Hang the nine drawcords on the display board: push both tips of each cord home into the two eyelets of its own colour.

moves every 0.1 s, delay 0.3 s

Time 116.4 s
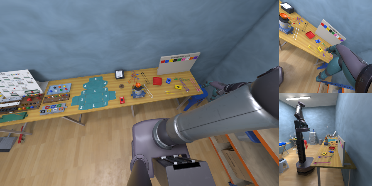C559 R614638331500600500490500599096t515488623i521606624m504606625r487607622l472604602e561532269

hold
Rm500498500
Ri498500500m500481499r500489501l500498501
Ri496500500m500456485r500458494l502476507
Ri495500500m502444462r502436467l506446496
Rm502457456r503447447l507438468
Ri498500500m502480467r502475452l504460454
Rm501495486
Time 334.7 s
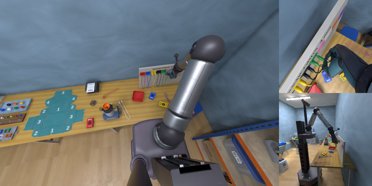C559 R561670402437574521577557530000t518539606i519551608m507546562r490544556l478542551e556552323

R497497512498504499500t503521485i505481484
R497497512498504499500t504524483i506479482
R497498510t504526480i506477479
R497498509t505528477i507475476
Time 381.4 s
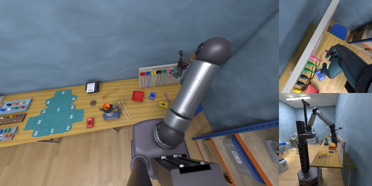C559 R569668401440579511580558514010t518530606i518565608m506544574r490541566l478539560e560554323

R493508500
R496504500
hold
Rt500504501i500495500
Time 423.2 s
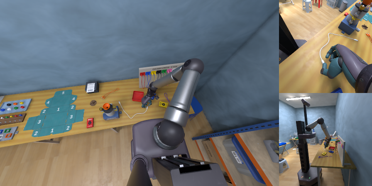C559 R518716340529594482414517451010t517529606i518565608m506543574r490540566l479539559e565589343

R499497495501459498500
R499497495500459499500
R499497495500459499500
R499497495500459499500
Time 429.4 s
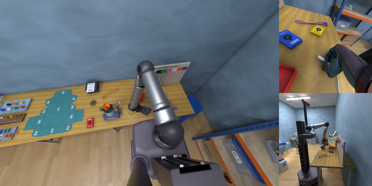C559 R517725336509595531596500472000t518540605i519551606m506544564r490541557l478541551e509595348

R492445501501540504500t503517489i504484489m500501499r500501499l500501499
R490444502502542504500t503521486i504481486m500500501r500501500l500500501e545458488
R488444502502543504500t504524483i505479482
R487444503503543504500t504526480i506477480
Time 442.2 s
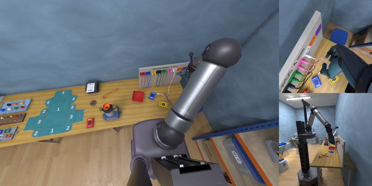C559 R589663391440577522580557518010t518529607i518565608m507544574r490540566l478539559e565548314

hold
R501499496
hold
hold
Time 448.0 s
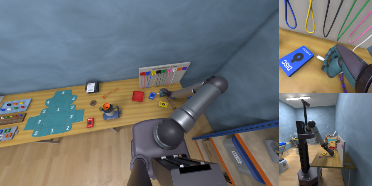C559 R555727381468595503510500599000t519539605i520552606m507544565r491540558l479540552e599601322

R504463500497506501500t504523484i505480485m500501498r499501498l500501499
R508451501493515501500t503519487i504482488m500501497r500501498l500501498
R513442503488525502500t502516490i503485491
R520438504484531503500t502514491i503487491m500500499r500502499
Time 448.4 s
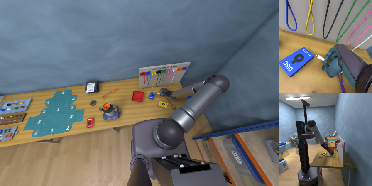C559 R555723381468595503510500599000t518540605i519552606m507545563r490541557l478542551e598595321

R527437506483535505500t502518489i503484489m500500501
R533439508483536507500t503521486i505481486l500499501
R539441510484537509500t503524483i505479483r500500501
R544445511485537511500t504526480i506477480
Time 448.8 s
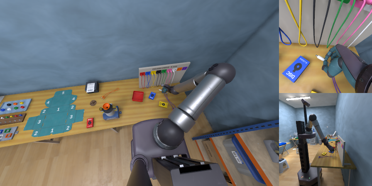C559 R560706382466594499535513593000t518539606i519552607m507546561r490543555l478543550e583571323

R547448513487536512500t505528476i507475477
R549450514488536513500t505529475i507474476
R547453517489535514500t505526478i506476479e482491501
R542458521490534514500t504523482i505478483r500501499e489499505
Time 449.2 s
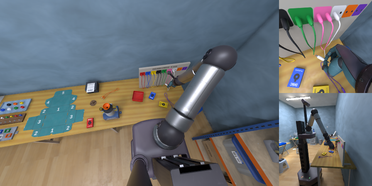C559 R572688385456590499565533568000t518540606i519552607m507546562r490543556l478542550e568556321

R531467524492530513500t503519486i504481486m500500499r500501498l500501499
R517480526494523510500t502516489i503484489
R506491522497516507500r499500500
R500497516499509504500t502515490i503485490m500500501l501500501
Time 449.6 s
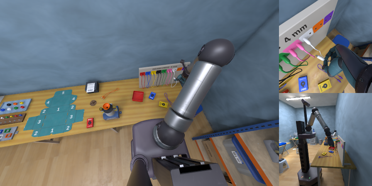C559 R586673391444583508579550535000t518541606i519552608m507546562r490543555l478542550e563554321

R499499508500505502500r500500501
R499499503500502501500
hold
hold
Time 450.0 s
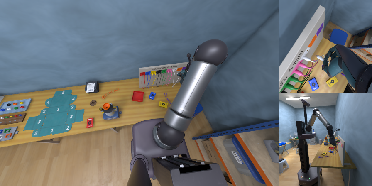C559 R589670398440578515580557519000t518540607i519552608m507546561r489544555l478543550e562557325

hold
hold
hold
hold
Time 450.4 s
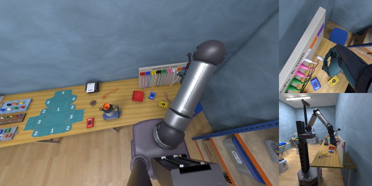C559 R589670399440578516579558518000t518540607i519552608m507546562r490544555l478542550e562557325

hold
hold
hold
hold
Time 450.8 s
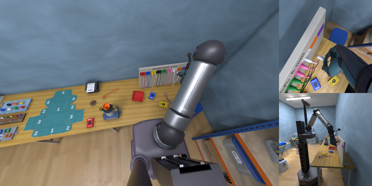C559 R589670399440578516579558518000t518540607i519552608m507546562r490544555l478542550e562557325

hold
hold
hold
hold
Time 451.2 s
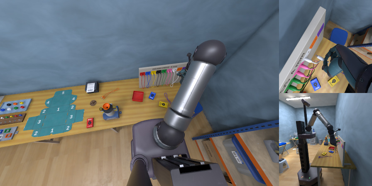C559 R589670399440578516579558518000t518540607i519552608m507546562r490544555l478542550e562557325

hold
hold
hold
hold
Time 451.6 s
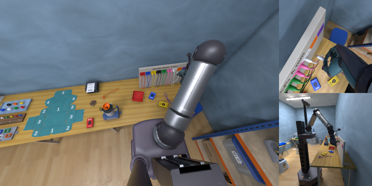C559 R589670399440578516579558518000t518540607i519552608m507546562r490544555l478542550e562557325

hold
hold
R499500503503499501500
R498500508505498501500
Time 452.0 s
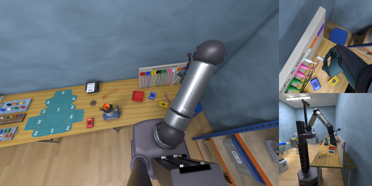C559 R589670399440578516579558518000t518540607i519552608m507546562r490544555l478542550e562557325

R498500510507497501500
R498500511507497501500
R499500509
R498500508
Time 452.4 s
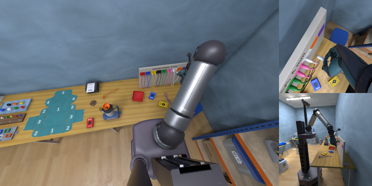C559 R588670400439577517579558521000t518540607i519552608m507546562r490544555l478542550e564557325

R498499507
R498499507
R498499507
R498499507
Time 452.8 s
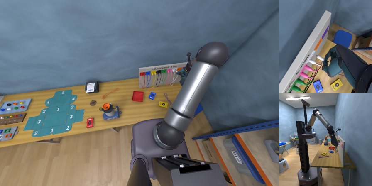C559 R588670404438576519578557525000t518540607i519552608m507546562r490544555l478542550e565559325

R498499507
R498499508499501500500
R497498510499502500500t503519487i504483487l500499500
R496498511498503499500t503521484i505480484
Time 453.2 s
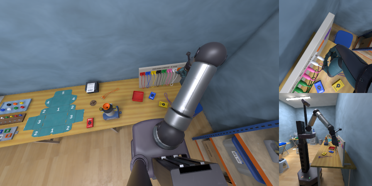C559 R587670406438576520578557525000t518540607i519552608m507546562r490544555l478542550e565560326

R496498512498504499500t504524482i506478482
R495497513498504499500t504526479i506476479
R495498511t505528476i507474476
Rt506529474i507474475
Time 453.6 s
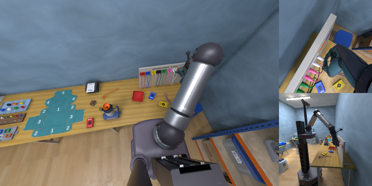C559 R587670408438576519578558522000t518540607i519552608m507546562r490544555l478542550e563561329

R497499506501499500500
R499499503502497500500
R499499502t506528475
hold
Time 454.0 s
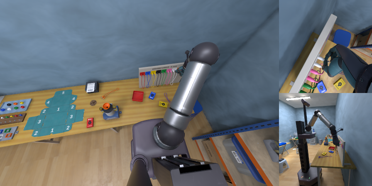C559 R587670410439577520579558519000t518541606i519552607m507546562r490544555l478542550e561561330

R498499503501499500500
R498499503
hold
hold
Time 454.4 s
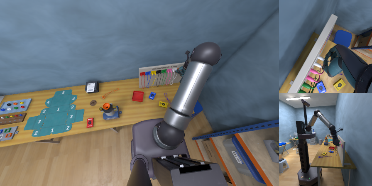C559 R587670409439577520579557522000t518541606i519552607m507546562r490544555l478542550e563561329

hold
R498499502t506527476i507474477m500499501r500499501
Rt503518487i504484487m500500502r500498503l501499503
R499499500t501501497i500501497m500500505r500498507
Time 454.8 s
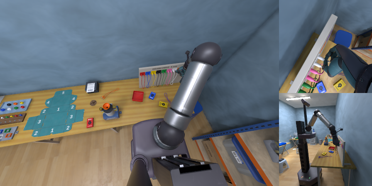C559 R587670409439576520579557522000t518541606i519552607m507546562r490544555l478542550e563561329

Rt500489500i499512500m500499510r500497507l501499506
R502496498t499487501i498513500r500499507l500499504
R506492496t499486502i498513501r500499505
R510487490t500494501i499505501m499500503r500500502l500500502
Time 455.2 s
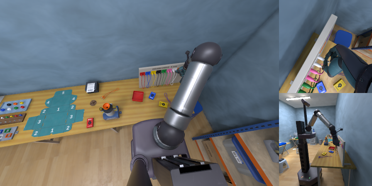C559 R587670409439576520579557522000t518540605i519554607m507545565r490541560l478541553e563561328

R513485484t501500500i500500501r500500501
R514486473499502500500l501500502
R515487462499504500500t500502500i500498500m500500501
R516488452498505500500
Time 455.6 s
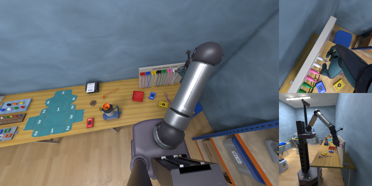C559 R589668407439576520579557522014t517527607i517567608m506544573r490540566l478540557e564559326

R515489450498506500500l500499501
R512492456498505500500
R508494465498504500500
R505496477
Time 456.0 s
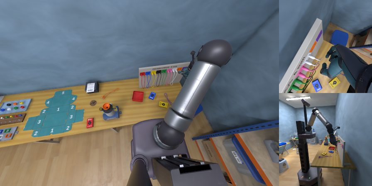C559 R594664396440577522580557518010t518529607i517565608m506544574r490540566l479540559e564552318

R503497486
R502498492
R501499496
hold
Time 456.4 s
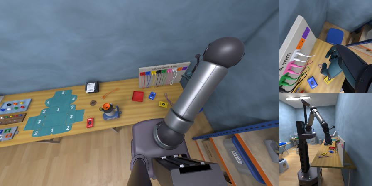C559 R596662386441577523580558514010t518529607i517565608m506544574r490540566l478539559e564548314

hold
hold
R487502498501494497500
R474504497503488494500
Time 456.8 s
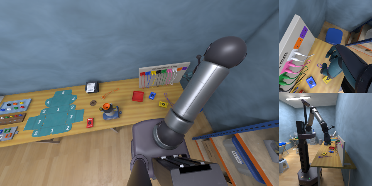C559 R597662384441577523580558514010t518529607i517565608m506544574r490540566l478539559e564548314

R461506496506479490500
R456507496510472486500
R456507495513467484500
R457507494515465484500
R457507494517465486500
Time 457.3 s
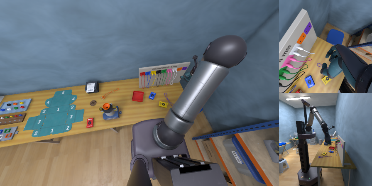C559 R589664384443580517581552527010t518529607i517565608m506544574r490540566l478539559e562545311

R455508494518465488500
R448508494517467491500
R440509493514470494500
R433509493510478496500
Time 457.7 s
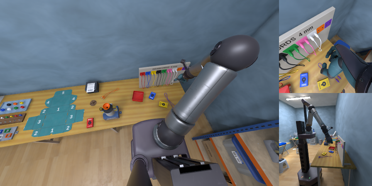C559 R576667382452587511571531563010t518529607i517565608m506544574r490540566l478539559e569544304

R429511492506486497500
R427512491504495497500
R427512491502501497500
R427512491501505497500
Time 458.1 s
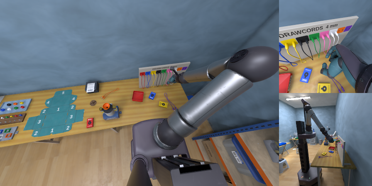C559 R558670381455589509550516585010t518529607i517565608m506544574r490540566l478539559e577548302

R428512491501506497500
R428512492502503497500
R429512492502498497500
R429512493503490497500
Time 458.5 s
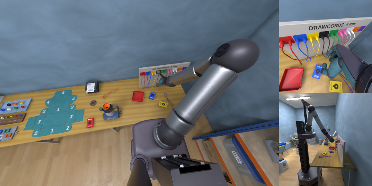C559 R535674378458590511550512586010t518529607i517565608m506544574r490540566l478539559e561547314

R428513494504483497500
R428513496504478498500
R428512497504475498500
R428512499503473498500
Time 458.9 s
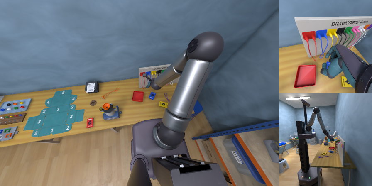C559 R512678376461591512547509588010t518529607i517565608m506544574r490540566l478539559e547549323

R428512499503472498500
R428512500503471499500
R428512500503472499500
R429511502503472500500
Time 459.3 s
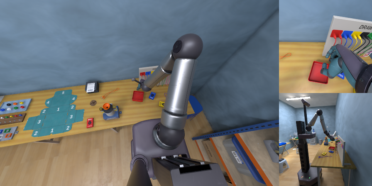C559 R487683375461592504519504598010t518529607i517565608m506544574r490540566l478539559e538556331

R428512502504473500500
R429512503504473501500
R429512503504473501500
R429511504503472500500
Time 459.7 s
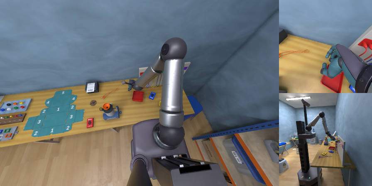C559 R467686376462592496492501600010t518529607i517565608m506544574r490540566l478539559e530563337

R428511504502471499500
R428513504501469497500
R429516504500468496500
R431522504499468496500
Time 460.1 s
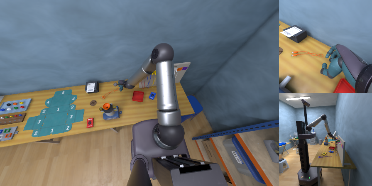C559 R444690377465593488462497593010t518529607i517565608m506544574r490540566l478539559e520572342

R436529504500469496500
R447539504500471498500
R460546503501475499500
R476544502501483501500
